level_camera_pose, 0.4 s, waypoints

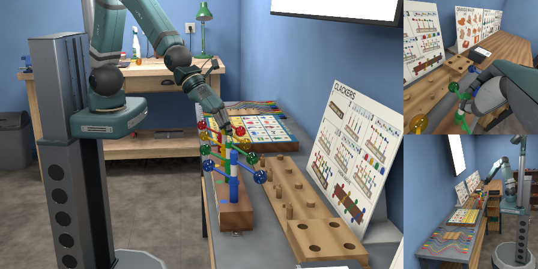R 61 334 1024, 44 89 10, 23 0 -97, 8, tips 16 29 124, 16 59 125, 6 45 63. Base. Camera 541, -1 32 95, 100 2 0
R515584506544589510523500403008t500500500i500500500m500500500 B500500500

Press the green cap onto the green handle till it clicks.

R515585505542590511524501403000t502512497i502489496
